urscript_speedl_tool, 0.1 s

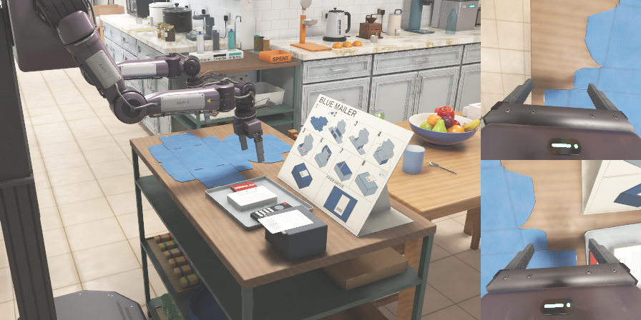R 36 605 1553, 16 99 7, 43 0 -90, 110. L -156 605 1954, 15 99 7, 42 0 -91, 110. Base. Camera 1545, 0 38 93, 100 1 0

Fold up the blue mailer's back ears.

speedl(in_tool([-0.018, 0.000, 0.112, 0.00, 0.00, 0.00]), a=5) # right
rq_move(93) # right
speedl(in_tool([-0.026, -0.005, 0.128, 0.00, 0.00, 0.00]), a=5) # left
rq_move(93) # left
set_base([0.000, 0.000, 0.00])
